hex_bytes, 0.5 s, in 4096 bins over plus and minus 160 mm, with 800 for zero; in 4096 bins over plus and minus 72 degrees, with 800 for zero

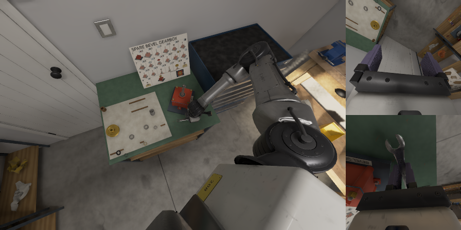R 127 747 277, 0 100 3, 16 3 -99, 13. L -510 195 -105, 0 100 0, -71 0 -71, 94. Base. Head -45 68. Camera 1627, 0 93 37, 100 0 0

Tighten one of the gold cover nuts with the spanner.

4CC40451C880834A4BEA0800800800800800800000800800800800800
